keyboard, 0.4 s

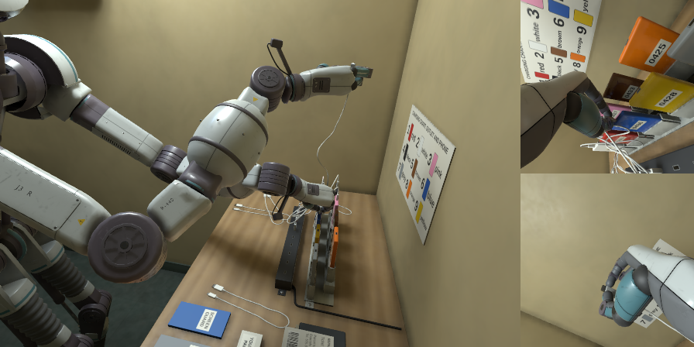R 244 94 814, 63 -6 78, 78 1 -63, 2, tips 25 42 133, 28 73 135, 9 56 78. L 211 537 851, 24 75 62, -97 19 14, 0, tips 20 -49 152, 26 -70 155, 9 -56 79. Base. Camera 718, 1 44 90, 100 -2 0

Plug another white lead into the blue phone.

R> x1 L> a1 l1
